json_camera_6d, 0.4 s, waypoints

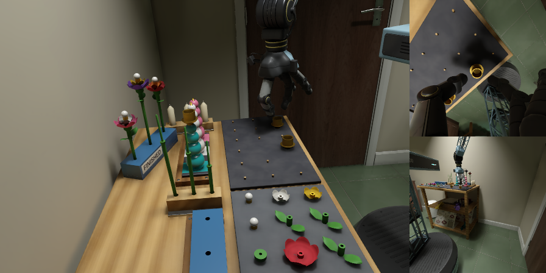R 226 -92 943, 14 87 48, 74 -41 54, 44, tips 0 -35 175, 30 125 157, 0 32 178, -30 124 157. Base. Camera 1252, -10 -88 -46
{"arm": {"position": [0.226, -0.092, 0.943], "rotation": [-0.664, -0.280, 0.693, 0.735, -0.414, 0.536], "gripper": 0.044, "thumb": [0.000, -0.035, 0.175], "index": [0.030, 0.125, 0.157], "middle": [0.000, 0.032, 0.178], "ring": [-0.030, 0.124, 0.157]}, "base": [0.000, 0.000, 0.000]}

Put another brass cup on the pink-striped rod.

{"arm": {"position": [0.227, -0.073, 0.954], "rotation": [-0.659, -0.283, 0.697, 0.740, -0.412, 0.532], "gripper": 0.030, "thumb": [0.000, -0.027, 0.175], "index": [0.030, 0.125, 0.157], "middle": [0.000, 0.024, 0.178], "ring": [-0.030, 0.124, 0.157]}, "base": [0.000, 0.000, 0.000]}
